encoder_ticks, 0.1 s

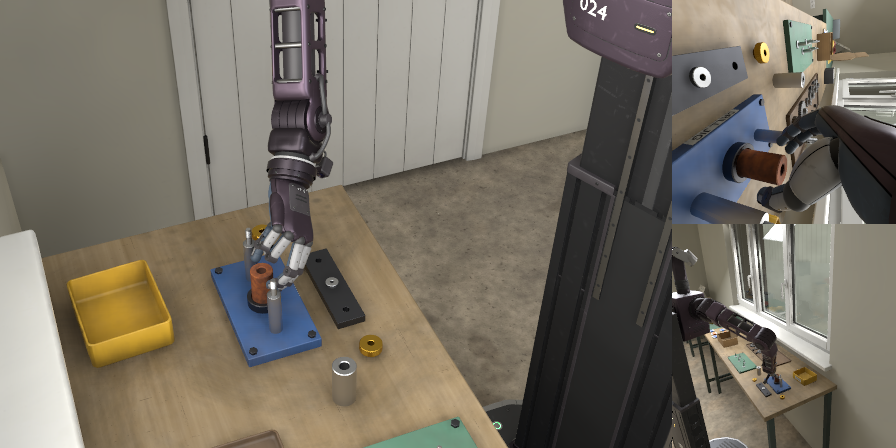R joints 37 68 -102 94 -97 -21 104, 377 -287 75, 62 -15 -77, 25 97 1, 46, tips 12 10 104, 20 69 106, 5 69 106, -8 34 56, -18 33 50. Torso joints 872. Base. Camera 929 442 939, -51 -55 -65, -73 68 0
2466,2825,892,3113,947,1814,3231,46,12,10,104,20,69,106,5,69,106,-8,34,56,-18,33,50,872,0,0,2048

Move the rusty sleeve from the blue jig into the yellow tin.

2470,2808,887,3086,925,1811,3260,46,12,10,105,20,69,106,5,69,106,-8,33,55,-18,33,50,872,0,0,2048
